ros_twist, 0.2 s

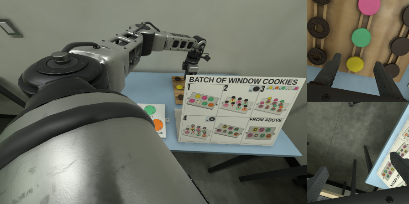R 305 -152 400, 0 0 -100, 0 100 0, 110. L 546 400 80, 0 0 -100, -57 -83 0, 58. Base. Head 57 50. Camera 82 65 500, 35 54 -77, 84 -54 0

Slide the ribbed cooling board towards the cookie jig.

right_twist: {linear: {x: 0.000, y: 0.000, z: 0.000}, angular: {x: 0.00, y: 0.00, z: 0.00}}
right_gripper: {position: 0.110}
left_twist: {linear: {x: 0.001, y: 0.000, z: -0.088}, angular: {x: -0.01, y: 0.03, z: 0.00}}
left_gripper: {position: 0.058}
cmd_vel: {linear: {x: 0.000, y: 0.000}, angular: {z: 0.00}}
head: {pan: 0.00, tilt: 0.00}
